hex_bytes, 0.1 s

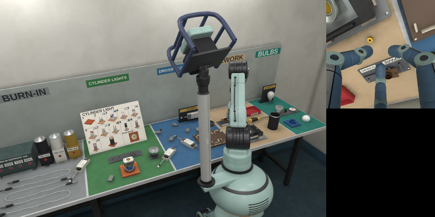R 467 967 1505, 1 100 0, -80 0 59, 28, tips 0 -22 146, 19 11 147, -19 11 147. Base. Camera 1082, -3 49 87, 100 5 0

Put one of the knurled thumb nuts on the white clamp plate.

7B77B48947FD8006D5CDC800800800800800800800800800800800800
